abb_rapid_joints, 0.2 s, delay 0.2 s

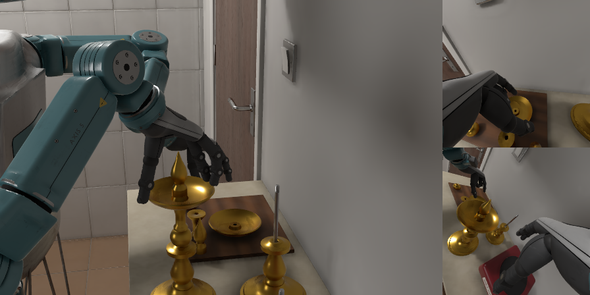R joints 56 58 -19 125 81 -95 16, 421 -262 313, 0 0 -100, 82 57 0, 96, tips 15 -12 123, 21 106 124, 4 106 125. L joints 95 29 -108 123 -146 90 -25, 488 82 163, 36 -37 -86, -73 -68 -1, 46, tips 15 -5 125, 15 -88 126, 6 -44 74. Torso joints 352. Base. Camera 453 -990 648, 4 93 -35, 100 -5 0
T_ROB_R: MoveAbsJ [56.3,58.4,-19.4,124.9,81.2,-94.7,15.6], vmax, fine, tool0;
T_ROB_R: g_MoveTo 96.0;
T_ROB_R: Set_thumb [15.0,-12.0,123.1];
T_ROB_R: Set_index [21.2,105.6,124.2];
T_ROB_R: Set_middle [4.0,106.3,125.3];
T_ROB_L: MoveAbsJ [94.6,28.6,-108.1,122.6,-145.9,90.2,-24.7], vmax, fine, tool0;
T_ROB_L: g_MoveTo 45.6;
T_ROB_L: Set_thumb [15.5,-5.2,124.5];
T_ROB_L: Set_index [15.0,-87.8,125.7];
T_ROB_L: Set_middle [6.3,-43.8,74.0];
Set_torso [352.2];
Set_base [0.0,0.0,0.0];

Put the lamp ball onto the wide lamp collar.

T_ROB_R: MoveAbsJ [56.5,58.3,-19.5,124.9,81.2,-94.9,15.7], vmax, fine, tool0;
T_ROB_L: MoveAbsJ [91.8,34.1,-115.5,129.4,-146.8,101.1,-6.5], vmax, fine, tool0;
T_ROB_L: g_MoveTo 45.8;
T_ROB_L: Set_thumb [15.5,-4.8,124.4];
T_ROB_L: Set_index [15.0,-88.0,125.6];
T_ROB_L: Set_middle [6.3,-43.8,74.1];
